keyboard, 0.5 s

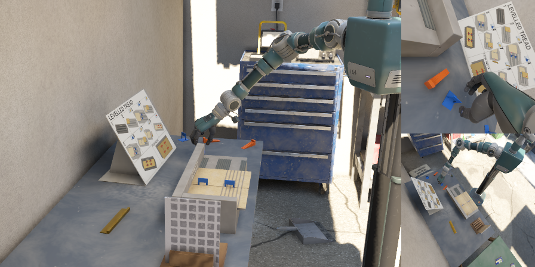R 17 745 2066, -13 95 28, -92 -1 -40, 34, tips 15 22 124, 23 71 125, 6 71 125, -10 40 66, -22 39 60. Base. Camera 809, 0 32 95, 100 -1 0

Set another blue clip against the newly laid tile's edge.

> d3 f27 s2 i1 x15 thumb -1 8 0 index 0 -7 0 middle 0 -7 0
